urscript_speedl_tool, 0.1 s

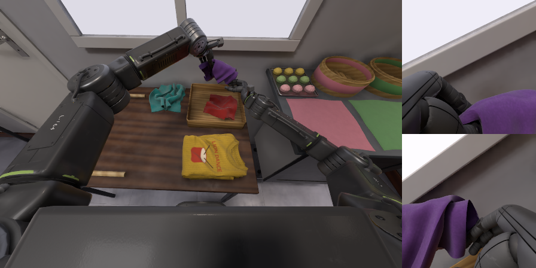R 129 412 524, -82 24 51, 53 0 85, 24, tips 13 21 104, 18 58 105, 3 58 105, -10 58 102, -23 60 92. L 48 340 569, 34 94 8, -3 10 -99, 0, tips 15 -31 104, 19 -44 106, 4 -42 106, -11 -39 102, -23 -40 92. Base. Head 0 58. Camera 1336, 0 85 53, 100 0 0

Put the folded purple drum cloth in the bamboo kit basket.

speedl(in_tool([0.022, 0.004, -0.005, 0.00, 0.00, 0.00]), a=5) # right
rq_move(179) # right
set_thumb([0.000, 0.000, 0.000]) # right
set_index([0.000, 0.000, 0.000]) # right
set_middle([0.000, 0.000, 0.000]) # right
set_ring([0.000, 0.000, 0.000]) # right
set_little([0.000, 0.000, 0.000]) # right
speedl(in_tool([0.000, 0.000, 0.000, 0.00, 0.00, 0.00]), a=5) # left
rq_move(255) # left
set_thumb([0.000, 0.000, 0.000]) # left
set_index([0.000, 0.000, 0.000]) # left
set_middle([0.000, 0.000, 0.000]) # left
set_ring([0.000, 0.000, 0.000]) # left
set_little([0.000, 0.000, 0.000]) # left
set_base([0.000, 0.000, 0.00])
set_head([0.00, 0.00])
